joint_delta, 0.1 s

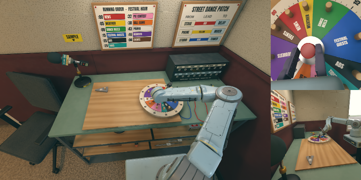R joints 52 80 78 126 88 -113 152, 571 -86 66, 55 -42 -72, -61 -79 0, 37. Torso joints 563. Camera 21 177 703, 71 -7 -71, -9 -100 0

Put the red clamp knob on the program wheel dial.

R517511510507483512462506
